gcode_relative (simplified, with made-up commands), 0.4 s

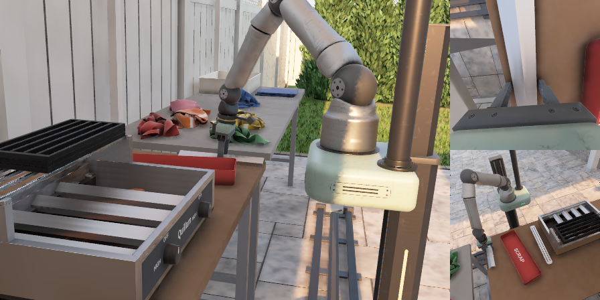R 447 -311 -4, 9 0 -100, 2 100 0, 58. Camera 111 1259 441, 20 -95 -26, -98 -21 3

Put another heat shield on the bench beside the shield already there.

G91 G1 X0.4 Y29.8 Z47.2
